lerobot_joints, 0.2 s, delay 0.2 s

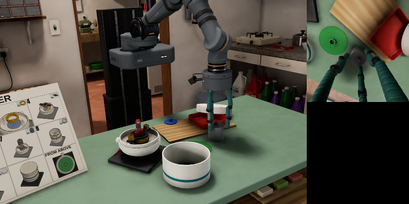R joints 6 -15 53 91 -11 42 -80, 630 46 62, 0 0 -100, -98 21 0, 62. Torso joints 863. Camera 1381 -588 499, -84 43 -33, 47 88 -6
{"j1.pos": 6.2, "j2.pos": -14.9, "j3.pos": 53.1, "j4.pos": 90.5, "j5.pos": -11.1, "j6.pos": 42.1, "j7.pos": -80.2, "grip.pos": 48, "t1.pos": 863.1}

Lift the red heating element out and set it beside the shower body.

{"j1.pos": 8.5, "j2.pos": -14.4, "j3.pos": 44.9, "j4.pos": 92.2, "j5.pos": -13.1, "j6.pos": 49.7, "j7.pos": -85.1, "grip.pos": 23, "t1.pos": 863.1}
